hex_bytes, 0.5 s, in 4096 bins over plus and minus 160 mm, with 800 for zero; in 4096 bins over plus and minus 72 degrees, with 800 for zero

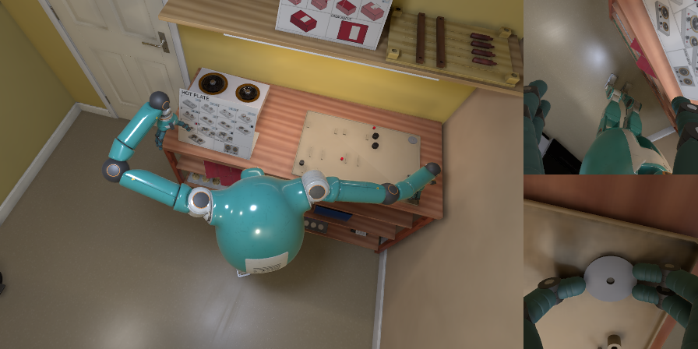R 825 1439 665, -1 100 -1, 0 -1 -100, 43, tips 0 -33 130, 12 28 131, -12 28 131. L -350 1121 766, 0 100 0, 78 0 62, 126, tips 0 75 145, 12 -74 147, -12 -74 147. Base. Camera 2313, 3 89 46, 100 -3 0

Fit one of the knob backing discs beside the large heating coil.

7F07EB6B4800800800C878008117EF8007F37F58007F07F5800800800800800800000800800800800800800800800800800800800
